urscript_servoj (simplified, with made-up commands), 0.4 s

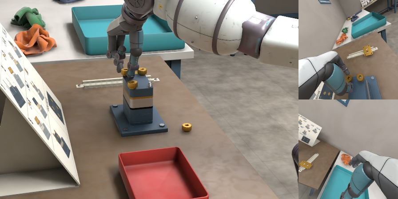R joints 29 106 -4 127 85 -58 42, 545 -429 445, 0 0 -100, 100 0 0, 119, tips 21 -14 152, 30 130 154, 6 130 155. L joints 64 38 -49 94 70 -67 -22, 735 121 134, 1 1 -100, -49 87 1, 16, tips 21 -32 153, 23 -83 155, 9 -54 90. Torso joints 524. Camera 837 1342 585, -12 -91 -40, -99 13 1
right: servoj([0.5123, 1.8559, -0.0674, 2.2182, 1.4776, -1.0139, 0.7276])
right: rq_move(0)
right: set_thumb([0.021, -0.014, 0.152])
right: set_index([0.030, 0.130, 0.154])
right: set_middle([0.006, 0.130, 0.155])
left: servoj([1.1083, 0.6693, -0.8477, 1.6435, 1.2244, -1.1750, -0.3806])
left: rq_move(221)
left: set_thumb([0.021, -0.032, 0.153])
left: set_index([0.023, -0.083, 0.155])
left: set_middle([0.009, -0.054, 0.090])
set_torso([0.524])

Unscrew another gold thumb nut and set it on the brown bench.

right: servoj([0.5134, 1.8549, -0.0691, 2.2172, 1.4780, -1.0134, 0.7263])
left: servoj([1.2497, 0.5406, -0.9040, 1.3298, 1.5989, -1.5185, -1.2457])
left: rq_move(226)
left: set_thumb([0.021, -0.034, 0.153])
left: set_index([0.023, -0.080, 0.155])
left: set_middle([0.009, -0.055, 0.093])
